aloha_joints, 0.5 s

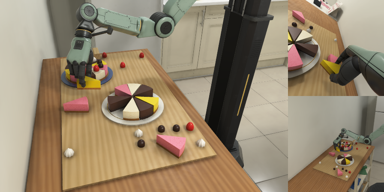R joints -6 37 73 30 -87 -52, 728 182 98, 1 0 -100, 46 89 1, 20, tips 19 29 148, 20 84 150, 8 53 80, -14 50 71. Torso joints 692. Base. Camera 753 1066 579, -25 -80 -55, -96 29 1
[-0.104, 0.651, 1.267, 0.529, -1.525, -0.910, 0.18, 0.019, 0.029, 0.148, 0.020, 0.084, 0.150, 0.008, 0.053, 0.080, -0.014, 0.050, 0.071, 0.692, 0.000, 0.000, 0.000]

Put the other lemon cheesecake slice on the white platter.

[-0.202, 0.424, 1.567, 0.424, -1.488, -0.662, 0.05, 0.020, 0.032, 0.148, 0.021, 0.081, 0.149, 0.008, 0.053, 0.080, -0.014, 0.050, 0.071, 0.692, 0.000, 0.000, 0.000]
